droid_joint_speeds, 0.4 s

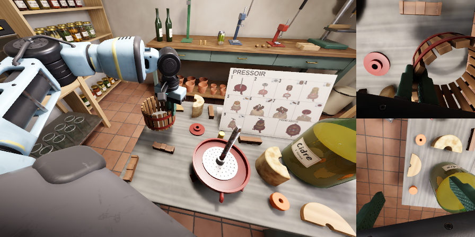R joints 153 51 -85 101 -65 113 -75, 462 -281 352, 0 0 -100, 77 64 0, 110. L joints 139 48 -105 101 99 -85 54, 531 258 140, 0 0 -100, -5 100 0, 11. Torso joints 310. Base. Head 30 45. Camera 215 41 483, 61 35 -71, 50 -87 0

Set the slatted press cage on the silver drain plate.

[0.01, 0.00, 0.00, -0.01, 0.00, 0.01, 0.00, 0.00, 0.44, -0.10, 0.15, -0.26, 0.39, -0.47, -0.20, 0.99, -0.003, 0.000, 0.000, 0.000, 0.00, 0.00]
